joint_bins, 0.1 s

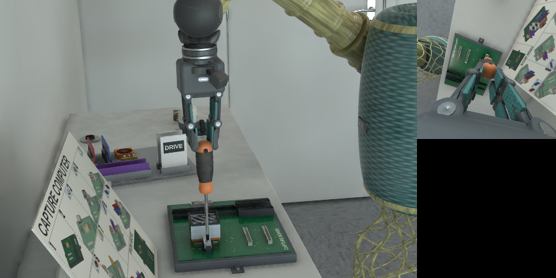R joints 128 -13 69 71 -45 -79 -22, 647 370 249, 0 0 -100, 100 7 0, 24. Torso joints 520. Camera 766 1522 626, -11 -94 -31, -99 12 -3

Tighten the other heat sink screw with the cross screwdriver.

129 127 127 129 129 129 133 0 128
